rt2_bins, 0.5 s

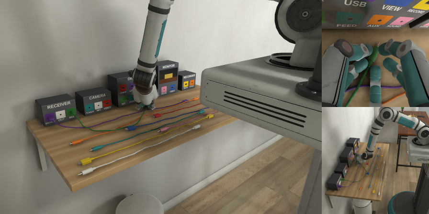R 669 -10 947, 60 -46 -65, -73 -64 -24, 26, tips 0 -21 147, 20 -6 147, 12 17 147, -13 17 147, -20 -6 146. Base. Camera -161 588 1336, 71 -59 -38, -63 -77 1

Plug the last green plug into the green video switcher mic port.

0 129 128 122 128 128 128 239 128 135 127 121 130 127 124 122 127 132 122 127 134 130 128 128 128 128
